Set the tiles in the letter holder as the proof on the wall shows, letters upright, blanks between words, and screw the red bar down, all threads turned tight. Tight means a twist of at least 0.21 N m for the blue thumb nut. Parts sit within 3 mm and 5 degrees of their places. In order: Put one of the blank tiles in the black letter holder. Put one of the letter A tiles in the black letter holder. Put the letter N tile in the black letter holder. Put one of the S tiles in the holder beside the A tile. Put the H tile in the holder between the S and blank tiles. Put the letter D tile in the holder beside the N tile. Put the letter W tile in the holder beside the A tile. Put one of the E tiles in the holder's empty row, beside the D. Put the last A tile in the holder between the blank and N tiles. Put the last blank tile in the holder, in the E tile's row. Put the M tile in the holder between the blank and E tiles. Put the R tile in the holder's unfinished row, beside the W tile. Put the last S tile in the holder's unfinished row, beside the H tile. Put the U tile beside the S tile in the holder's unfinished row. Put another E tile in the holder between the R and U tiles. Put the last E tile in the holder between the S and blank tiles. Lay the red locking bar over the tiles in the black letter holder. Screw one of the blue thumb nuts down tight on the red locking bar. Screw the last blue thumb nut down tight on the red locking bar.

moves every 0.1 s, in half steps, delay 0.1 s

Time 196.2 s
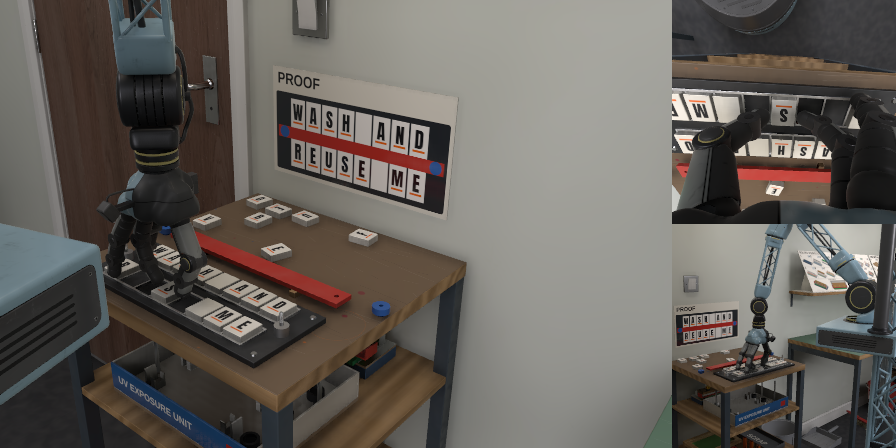C524 R445621475500600500421500561039t500467676i530595676m500529677r470596676e446441438

R521482539503502499500i500520488r500517490
R535486557503502499500i500519487r500515490
R548488580503502497500i500512491r500512491
R554490597506504496500i500508493m500501500r500510492
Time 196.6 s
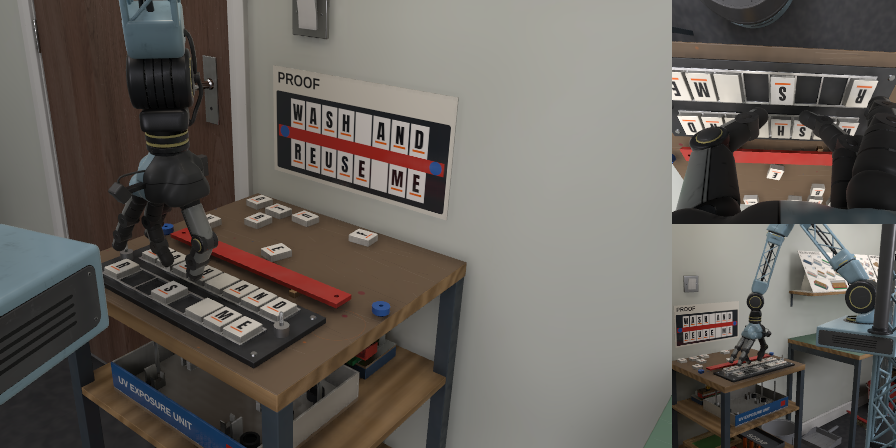C524 R451617484501600501422500563042t500466676i530618663m500531678r470615665e450441437

R559494606506504496500i500504496r500507494
R563498607506504496500i500503497
R563500607506504496500i500503497
R562502609507502494500i500503497
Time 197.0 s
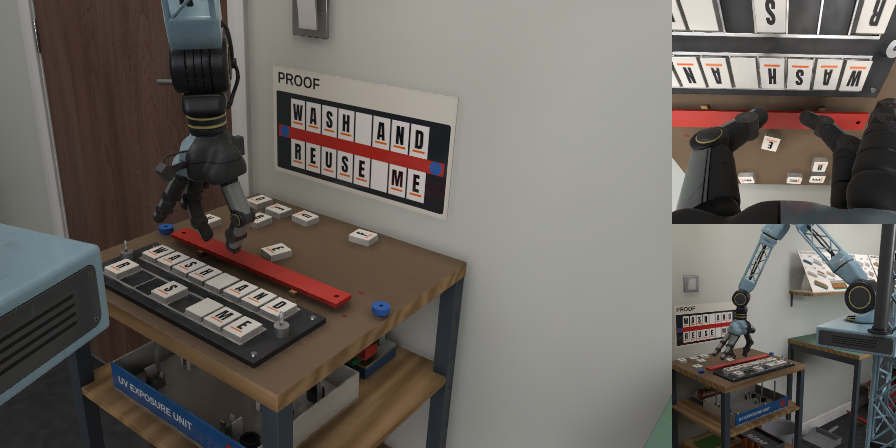C524 R464616506504600505424500565043t500466676i530620661m500532678r470623658e456449443

R562504609507502494500
R560508608507504494500i500503497
R560510608507504494500i500503497
R561512606507502494500i500503497
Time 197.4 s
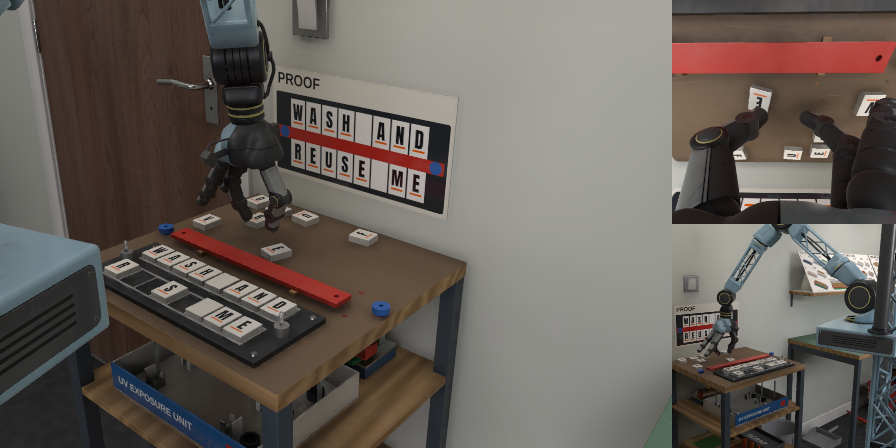C524 R477617529507599508426500567043t500466676i530618663m500532678r470623658e461460452

R559514601507502494500i500503497
R552514590507504494500
R540514572506502496500
R529512551506500496500
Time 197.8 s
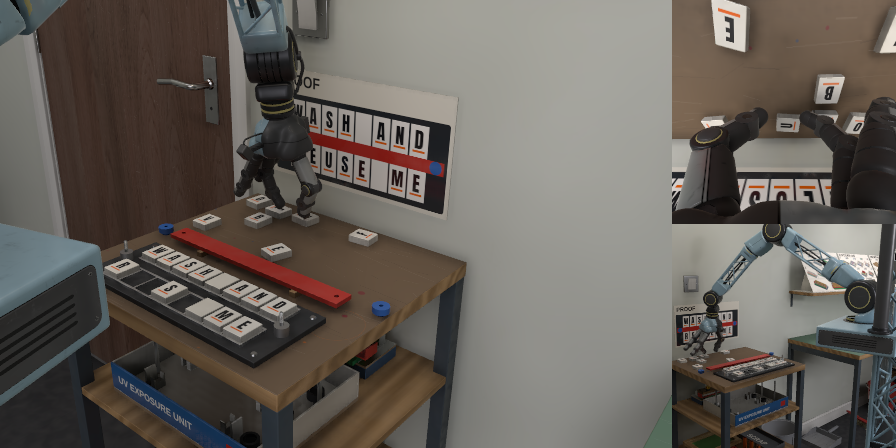C524 R489620550511599510427501569043t500466676i530616665m500532678r470623658e465474459

R517510526i500506495
R504506510
R501504503
Ri500505496
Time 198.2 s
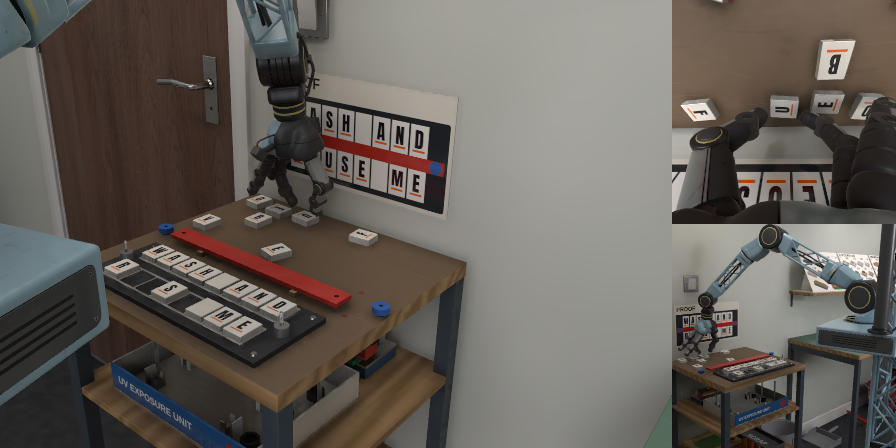C524 R492622555512599512427500569043t500466676i530618663m500532678r470623658e465477461

Ri500505496
Ri500505496
Ri500504496
hold
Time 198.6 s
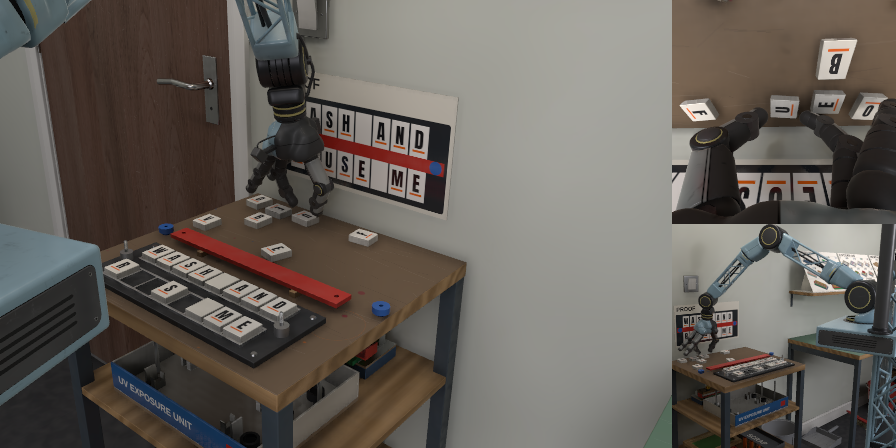C524 R493622555512598513427500568043t500466676i530623659m500532678r470623658e465477461

Rt500502500i500502498m500498500
R500502500t500505500m500495500
R500504500m500495500
R499506502500502500500t500505500m500495500
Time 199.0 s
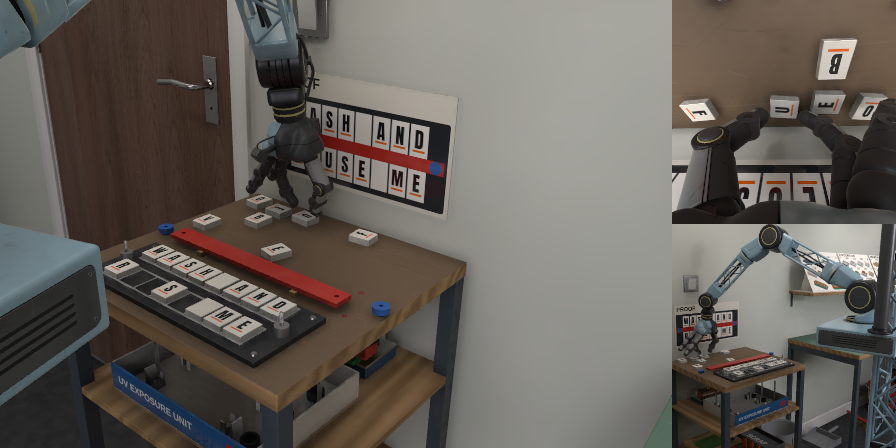C524 R493623555512598513427500568036t500469676i530621660m500528678r470623658e465477461

R497508501t500503499m500496499
R498508499t500507498i500500499m500489497r500498501
Rt500501500i500503497m500499500r500501499
R500502500t500504499i500502498m500494498r500501499
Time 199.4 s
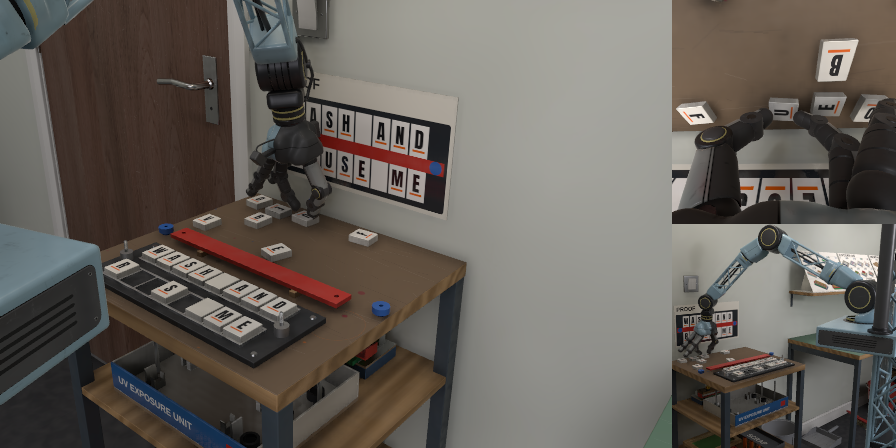C524 R492624555512598512428500569023t500474675i530619662m500521677r470620661e465478462

Rt500499501i500505496m500504501r500505496
Rt500499501m500504501r500505496
Ri500505496r500503497
Ri500504496m500502501
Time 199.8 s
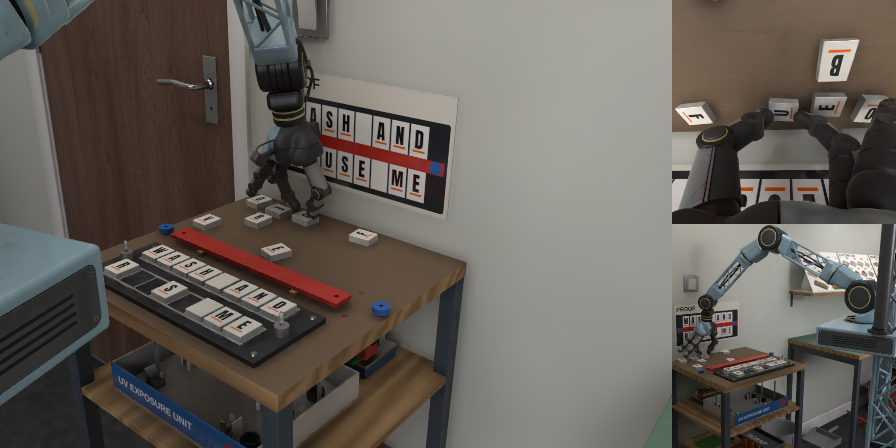C524 R492624555512598512428500569028t500473676i530622659m500524677r470624658e465478462

R500506500i500502498r500502498
R500512500
R500514500
R501510498
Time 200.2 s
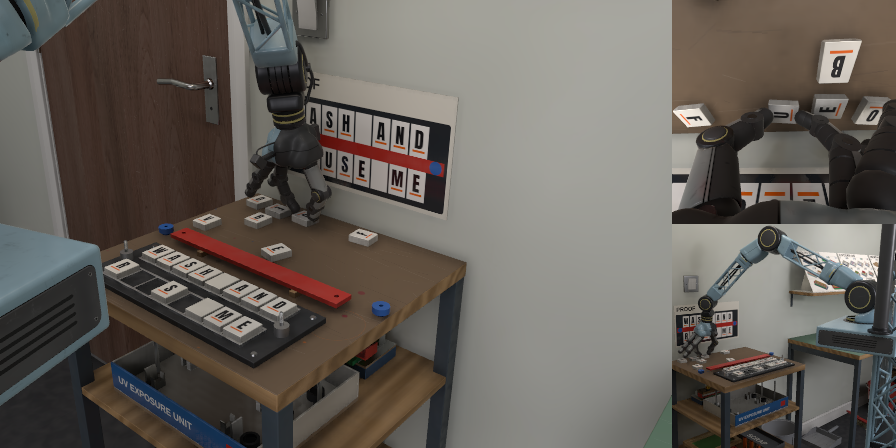C524 R492626555512598512428500569029t500473676i530624657m500525678r470623659e465479463

R500506494
R500506489
R499506480t500499500
R499506471
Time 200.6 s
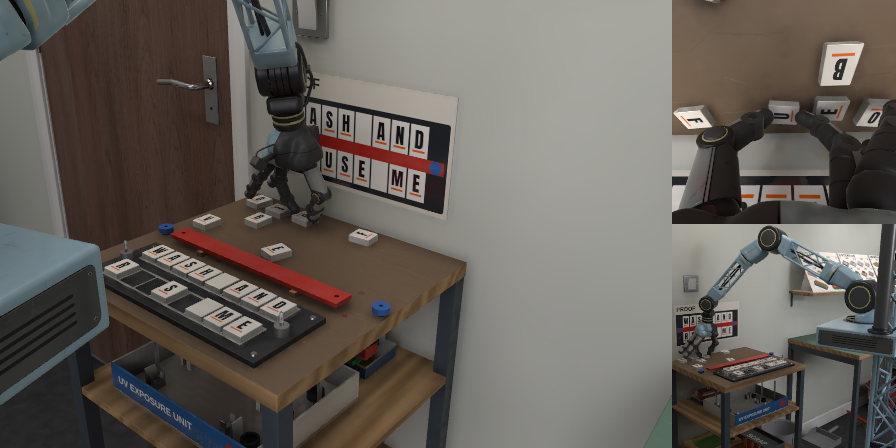C524 R492626553512598513428500569029t500474676i530625657m500526678r470623659e465478462

R498506467
R500504468
R502506475
R500504483t500499501
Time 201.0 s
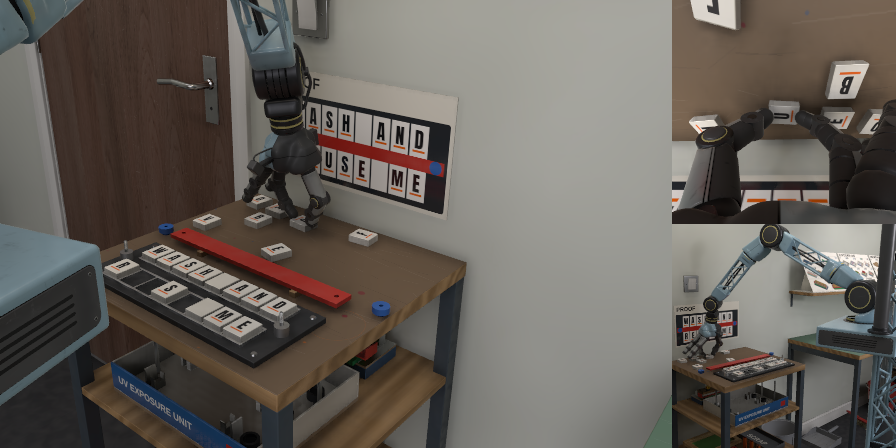C524 R492626548512598513428500569029t500473675i530625657m500526678r470623659e465474460

R499496491
R501488496497500501500m500499500
R504482500493500508500
R507482503486500514500
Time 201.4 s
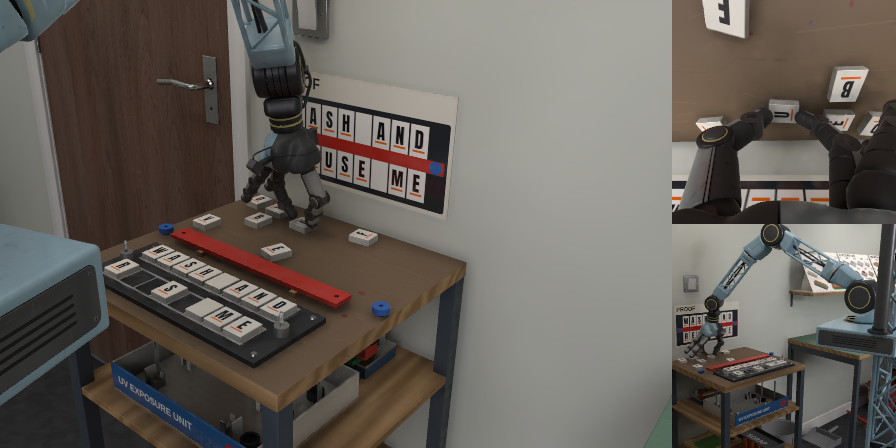C524 R492624547510599511428500569030t500472676i530625657m500525678r470623659e467474459

R509488506483500517500
R506496507483498515500
R503500503489498511500
R502500501
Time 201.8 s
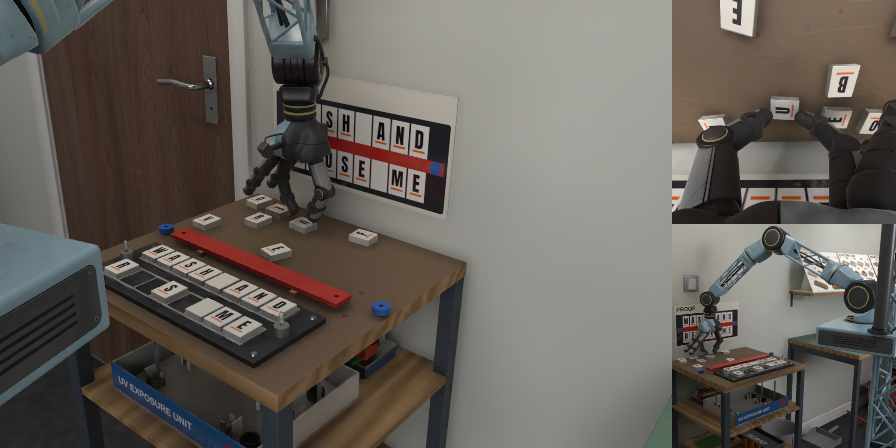C524 R493623547500600500427500568029t500472676i530625657m500525678r470623659e474480459

hold
hold
R499502502t500499500m500502500
R499504502500502500500t500496500m500505500
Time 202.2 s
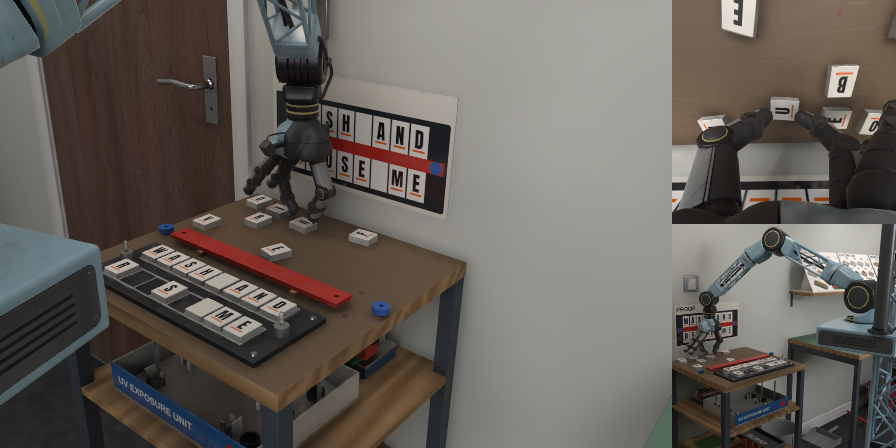C524 R493623548500600500427500568030t500472676i530625657m500525678r470623659e474480459

R499506502t500492500m500508500
R500508500m500507500
R500518500
R500526500
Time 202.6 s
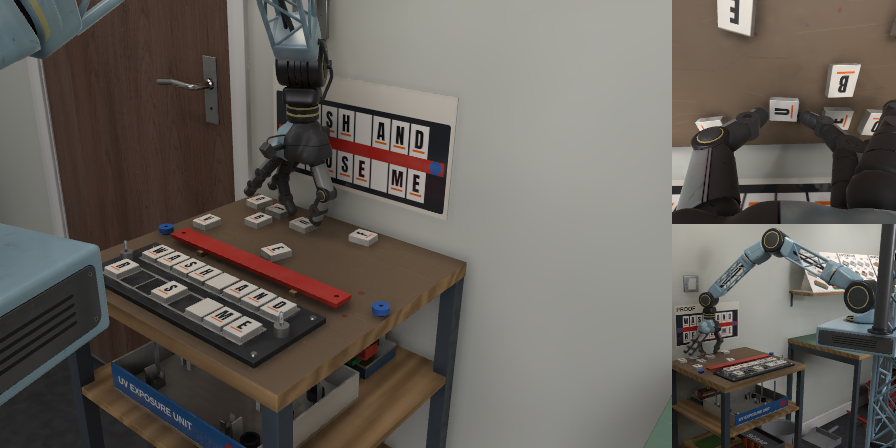C524 R493625548500600500427500569045t500465676i530625657m500533678r470623659e474482460

R500524500m500501500
R500514500
hold
hold
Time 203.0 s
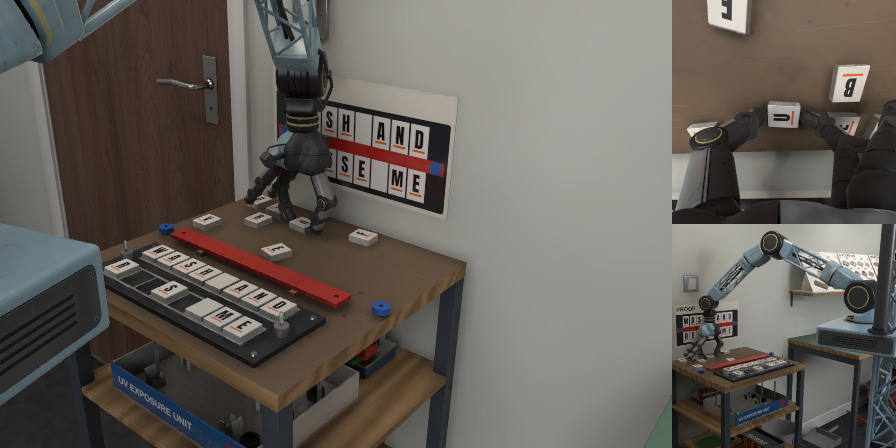C524 R493628548500600500427500569046t500464676i530625657m500533678r470623659e475484461

Rt500499499
Rm500501500
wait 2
R500502500t500501500m500499500r500502498
Rt500504500m500496500
hold
Rt500504500m500496500
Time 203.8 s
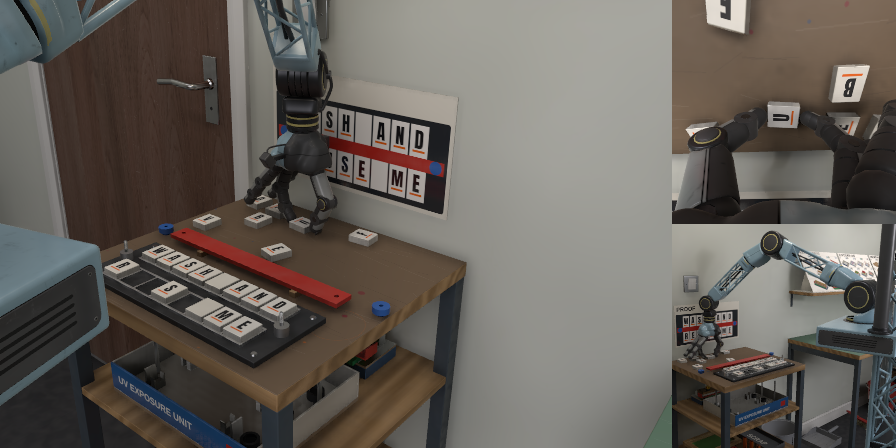C524 R493628548500600500427500569043t500466675i530625657m500532678r470622659e475484461

Rt500500501m500499500
R501498498t500505499i500497503m500491498r500501499
R501484498t500510497i500493506m500483495r500497503
R499468497t500514496i500493506m500479494r500493506
R494462493500494500500i500492506r500491507
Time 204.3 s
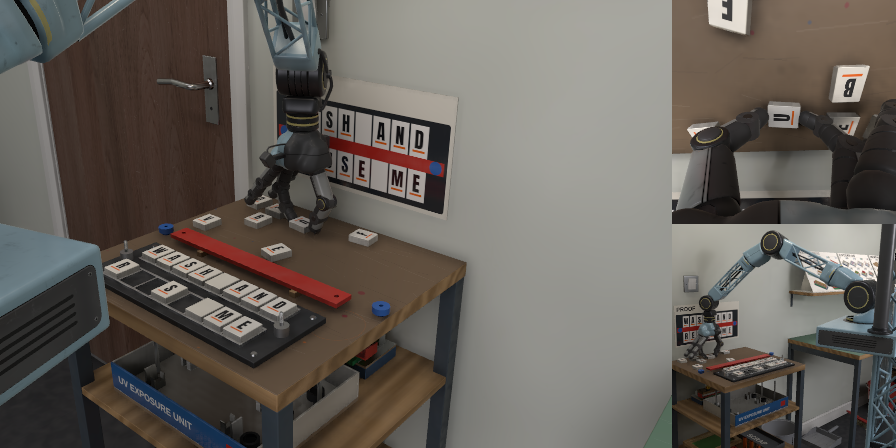C524 R493626548500600500427500569039t500467675i530620661m500529677r470620661e474482460

R485470483500486500500t500515496i500492506m500479494r500491506
R471476465500470500500i500492506r500494505
R455480441498454499500i500492505r500493504
R438482419498442499500i500492505r500492505
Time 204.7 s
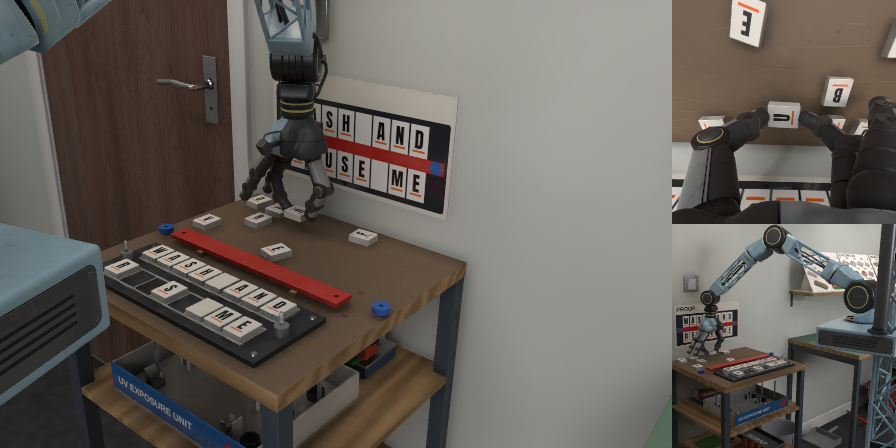C524 R488620542500600500417500556038t500468675i530611668m500529677r470610669e474473454

R424486405499434502500i500493504r500493504
R416490397499430502500i500493504r500494503
R416492393497428501500
R416496393497428501500i500496502r500496502
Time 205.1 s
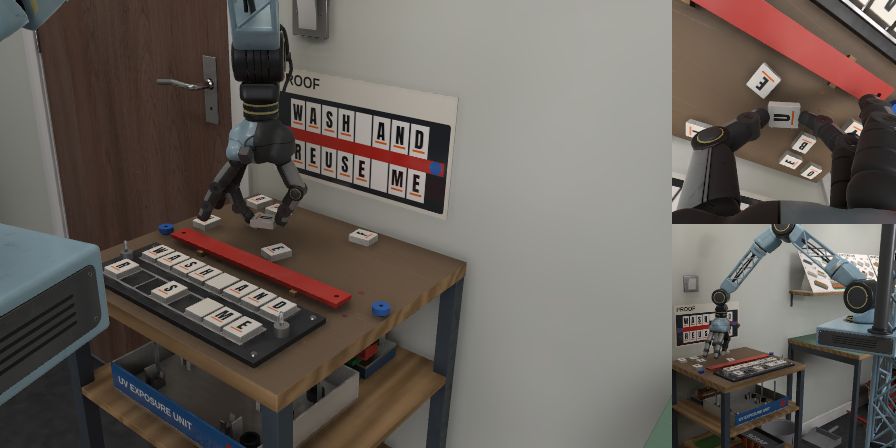C524 R474618525500600501401500517038t500468675i530603673m500529677r470602673e473462447

R416498393497430501500i500497501r500495502
R416502393497430501500
R415506395497430501500i500497501r500496501
R419508401497432501500i500496501
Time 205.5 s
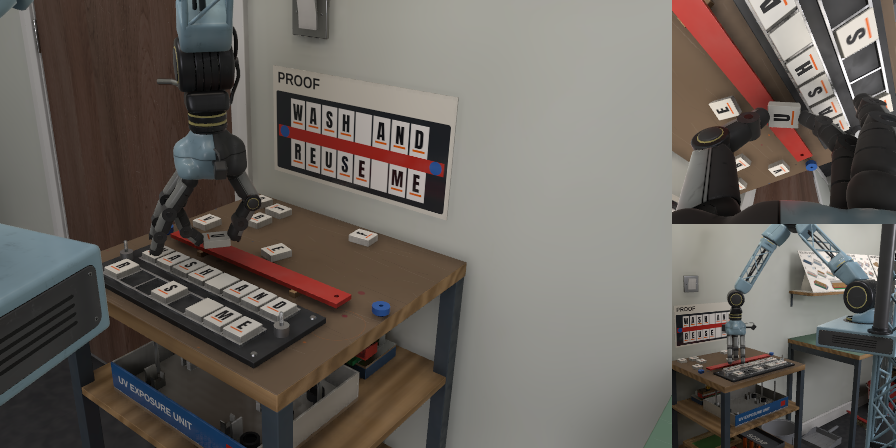C524 R453617500500600501409500458038t500468675i530598675m500529677r470596676e468449438

R428510411497438501500
R444510430497450501500
R460510449497466501500
R479508472499482502500
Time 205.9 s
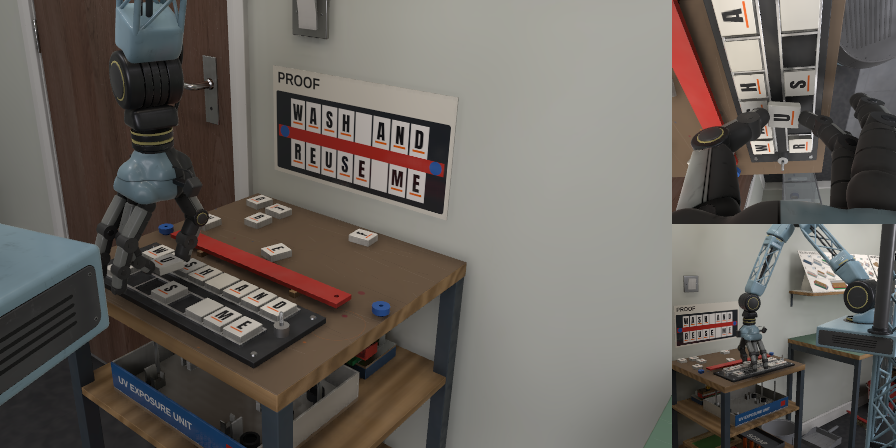C524 R439619483500600500434500425038t500468675i530594676m500529677r470594676e462445437

R491506490
R498504499
hold
hold
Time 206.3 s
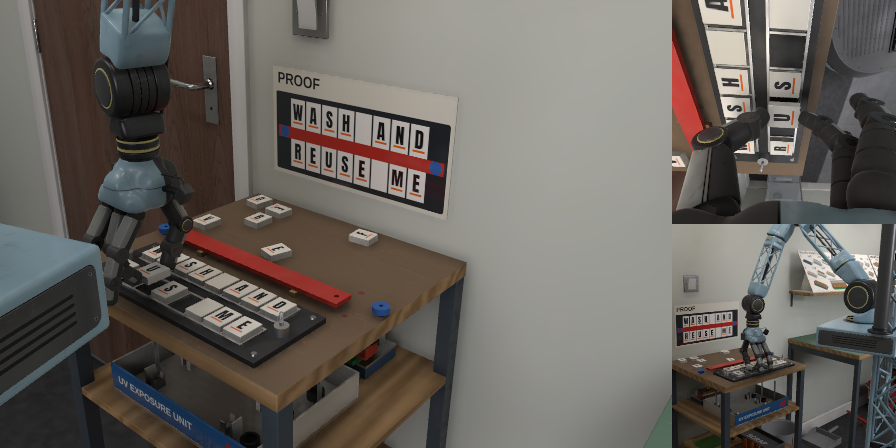C524 R437620480500600500438500421038t500468675i530594676m500529677r470594676e461446437

hold
R502506501
R502514501
R500520500
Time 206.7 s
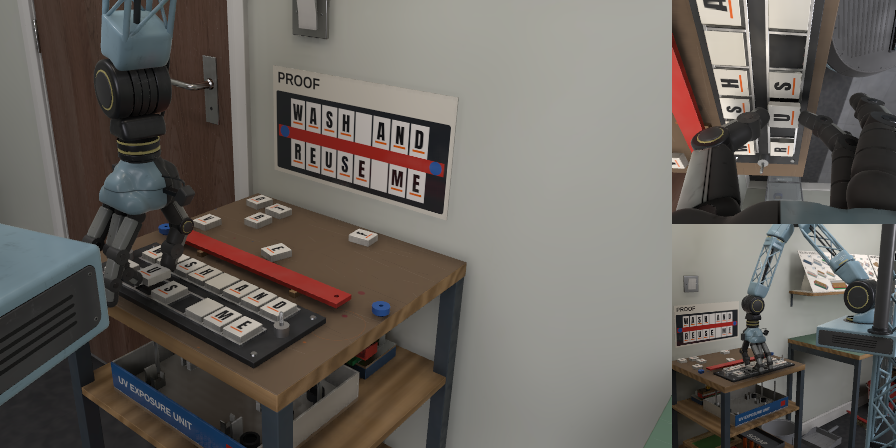C524 R437622480500600500438500422038t500468675i530594676m500529677r470594676e462447439

R500520500
R499514502
R499508502
R500504500
